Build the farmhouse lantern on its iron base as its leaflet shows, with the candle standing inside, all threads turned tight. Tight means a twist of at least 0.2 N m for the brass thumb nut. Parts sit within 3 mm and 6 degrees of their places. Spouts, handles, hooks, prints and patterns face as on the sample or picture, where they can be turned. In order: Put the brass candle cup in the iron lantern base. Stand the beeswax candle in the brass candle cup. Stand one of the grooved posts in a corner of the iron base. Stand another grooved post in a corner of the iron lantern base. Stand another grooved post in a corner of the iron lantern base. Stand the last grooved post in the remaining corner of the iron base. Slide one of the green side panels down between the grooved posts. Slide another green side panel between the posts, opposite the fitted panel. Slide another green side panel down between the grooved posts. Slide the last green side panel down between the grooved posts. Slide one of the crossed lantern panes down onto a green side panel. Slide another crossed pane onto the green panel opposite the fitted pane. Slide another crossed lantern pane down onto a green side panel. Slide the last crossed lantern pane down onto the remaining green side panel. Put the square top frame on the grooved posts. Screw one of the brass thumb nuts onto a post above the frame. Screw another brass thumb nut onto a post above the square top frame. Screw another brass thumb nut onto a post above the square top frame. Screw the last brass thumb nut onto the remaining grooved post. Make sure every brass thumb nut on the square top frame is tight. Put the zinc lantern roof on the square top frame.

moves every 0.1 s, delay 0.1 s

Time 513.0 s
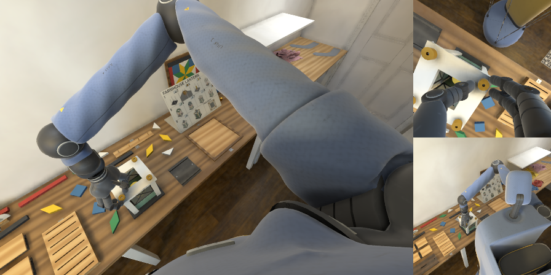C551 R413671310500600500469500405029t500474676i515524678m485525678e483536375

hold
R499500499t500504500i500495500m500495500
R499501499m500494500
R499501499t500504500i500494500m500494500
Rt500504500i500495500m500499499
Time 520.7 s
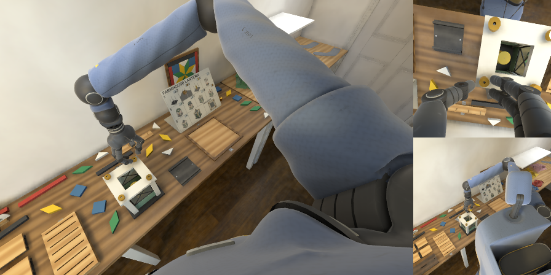C551 R414666356500600500436500423029t500474677i515525678m485525678e506532385

R499510497500499500500
R499512497e497507500
R499510498
R499505499
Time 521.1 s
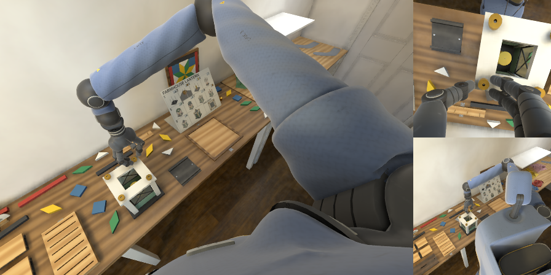C551 R414669356500600500437500423029t500474677i515525678m485525678e505534385

R500501499
hold
hold
Rt500504500i500496500m500496500
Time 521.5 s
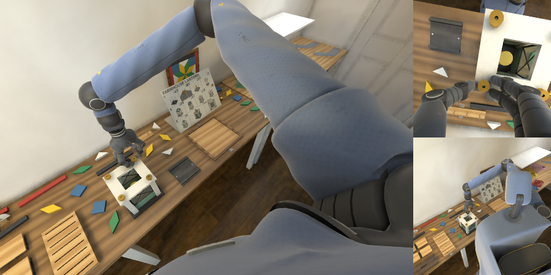C551 R414671356500600500437500423029t500474677i515525678m485525678e505535385

R500500499t500505500i500495500m500495500
R500501499t500505500i500495500m500495500
R500500499500500500500t500505500i500495500m500495500
Rt500505500i500495500m500495500
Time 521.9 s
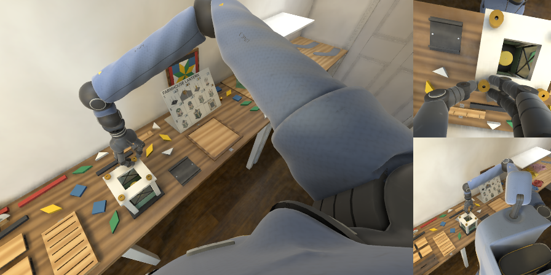C551 R414671356500600500437500423021t500478677i515521678m485522678e505535385

Rt500505500i500495500m500495500
R500501499500501500500t500506497i500495498m500495498
R500501499500504500500t500517492i500487495m500486495
R500501499501508500500t500527486i500479491m500479491
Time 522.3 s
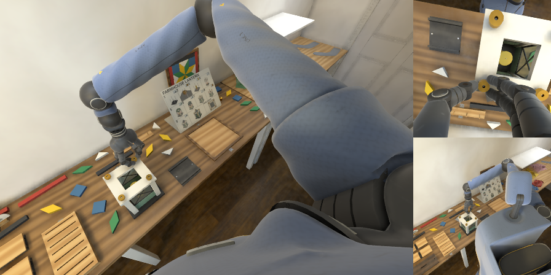C551 R414671356499600499436499423015t500481677i515518678m485519678e506536385

R500500498501512499500t500528485i500479490m500477490
R500500498500515499500t500528485i500479491m500476490
R499500498500516500500
R499500498500515500500
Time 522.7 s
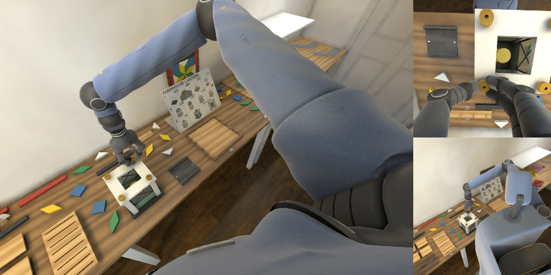C551 R414672356500600500425499434012t500483676i515516677m485519678e507538386

R499500499500511499500i500481492
R499499499500499500500
hold
hold
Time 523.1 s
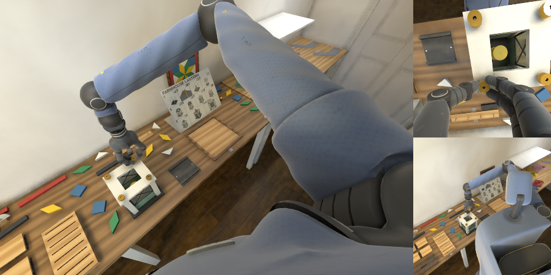C551 R414672356499600500418499443012t500483676i515515677m485519678e507540386

hold
hold
R499499498500504500500
R500499498500507500500
R500499498500508500500
